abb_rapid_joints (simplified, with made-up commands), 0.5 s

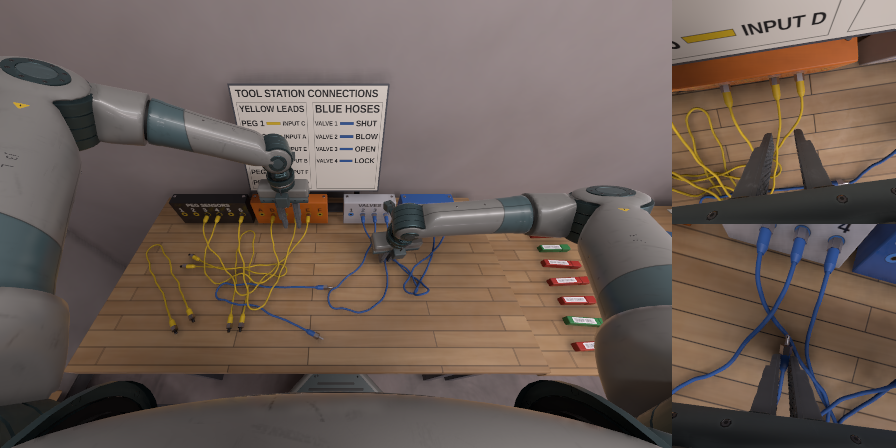R joints 70 39 -102 120 53 -76 81, 510 -160 31, 19 2 -98, 11 -99 0, 12. L joints 99 27 -122 103 92 -61 72, 585 138 118, 0 0 -100, 0 -100 0, 30. Torso joints 833. Base. Head 0 52. Camera 132 0 701, 61 0 -79, 0 -100 0
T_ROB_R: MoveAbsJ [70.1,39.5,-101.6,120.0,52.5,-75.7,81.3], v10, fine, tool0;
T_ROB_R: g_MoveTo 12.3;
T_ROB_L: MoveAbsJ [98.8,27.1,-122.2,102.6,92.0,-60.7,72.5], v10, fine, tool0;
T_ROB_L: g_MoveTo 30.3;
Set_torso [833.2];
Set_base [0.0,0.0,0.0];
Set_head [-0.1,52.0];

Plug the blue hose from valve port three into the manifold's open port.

T_ROB_R: MoveAbsJ [78.9,40.2,-97.6,118.2,73.8,-80.8,74.3], v150, fine, tool0;
T_ROB_R: g_MoveTo 0.5;
Set_base [0.2,0.0,0.0];
